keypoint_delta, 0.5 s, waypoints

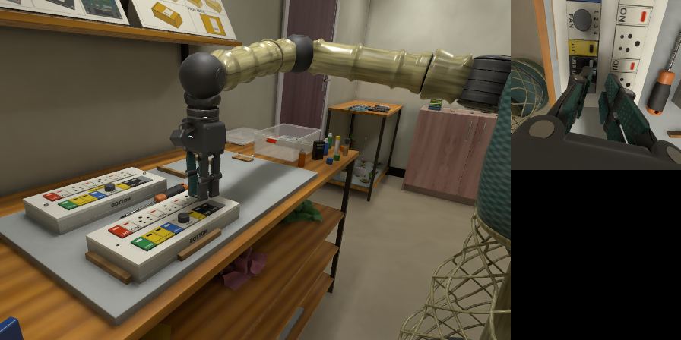R -98 264 605, 0 100 0, -70 0 71, 22. Base. Camera 1138, 2 34 94, 100 -5 0

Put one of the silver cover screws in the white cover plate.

R550501685486499491518499511 B500500500
